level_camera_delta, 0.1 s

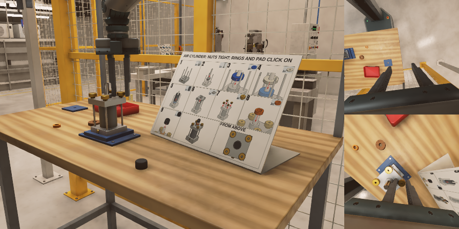R -164 155 913, 0 100 -1, 100 0 -2, 30. L -640 -156 1346, 0 100 -1, -79 0 61, 70. Base. Camera 1140, 0 24 97, 100 1 0

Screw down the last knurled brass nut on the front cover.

R500500500500426500500 L500500500 B500500500
